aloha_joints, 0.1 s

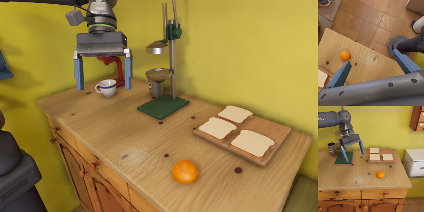R joints 59 13 84 -24 87 -80, 172 -429 256, -38 -17 -91, -40 92 0, 110. Camera -161 -772 433, 77 44 -47, 47 -88 -5
[1.026, 0.225, 1.466, -0.427, 1.517, -1.401, 1.00]

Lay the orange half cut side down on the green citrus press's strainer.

[0.978, 0.290, 1.506, -0.559, 1.414, -1.395, 1.00]
